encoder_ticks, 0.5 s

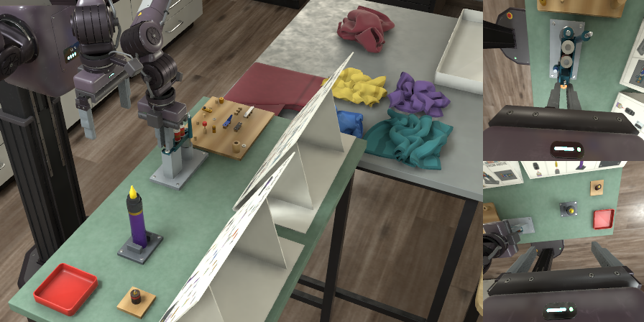R joints 164 36 -145 100 -85 51 128, 442 -290 328, 0 0 -100, 0 -100 0, 110. L joints 120 -7 -114 85 -65 32 -86, 439 -95 126, 0 0 -100, 100 1 0, 12. Torso joints 750. Base. Camera 1134 -1083 1047, -34 69 -63, 90 44 0
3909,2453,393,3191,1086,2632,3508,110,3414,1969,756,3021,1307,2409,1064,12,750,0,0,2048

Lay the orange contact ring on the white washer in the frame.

3909,2453,393,3190,1087,2632,3508,110,3403,1967,750,3020,1314,2398,1066,8,750,0,0,2048
